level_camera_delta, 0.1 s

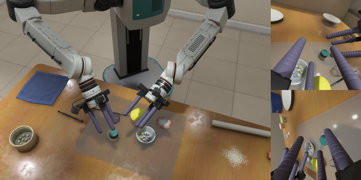R -94 725 444, 43 69 -58, -90 36 -24, 62. L 3 704 453, -63 34 -70, -76 -47 45, 73. Camera 815, 0 76 65, 100 -1 0

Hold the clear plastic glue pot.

R501500511500503500500 L500500500
